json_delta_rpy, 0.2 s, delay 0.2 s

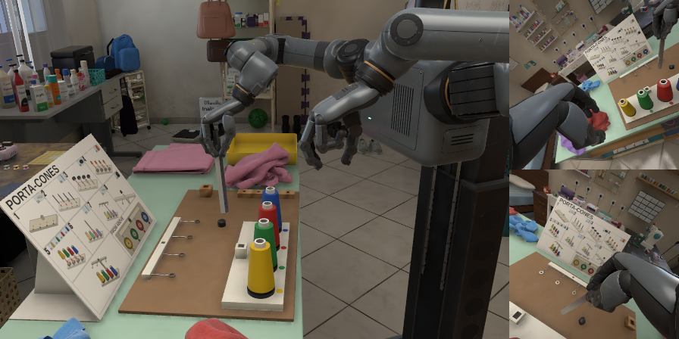R 499 -163 240, 10 20 -98, 93 -36 2, 1, tips 18 37 123, 24 51 123, 6 58 125, -14 43 56. L 391 218 341, 0 0 -100, -97 24 0, 34, tips 17 -21 124, 26 -72 124, 6 -73 125, -13 -40 66. Camera 749 888 623, -29 -88 -37, -95 32 -3

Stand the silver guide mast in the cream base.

{"right": {"position": {"x": 1.8, "y": 34.8, "z": -0.6}, "rotation": {"roll": 1.6, "pitch": 0.0, "yaw": 7.8}, "grip": 0.00}}
